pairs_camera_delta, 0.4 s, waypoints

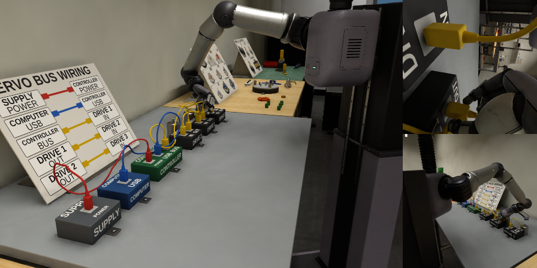R 7 -80 1285, -21 90 -37, 90 3 -43, 14, tips 13 21 104, 12 58 105, 6 36 62, -8 34 55. Base. Camera 1209, 0 -95 -31

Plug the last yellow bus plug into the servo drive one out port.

position x=+8 y=-44 z=+12 grip=+2 thumb thumb_x=+0 thumb_y=-3 thumb_z=+0 index index_x=+0 index_y=-1 index_z=+0 middle middle_x=+0 middle_y=+0 middle_z=+0 ring ring_x=+0 ring_y=+0 ring_z=+0 | base forward=+0 left=+0 turn_left=+0.0
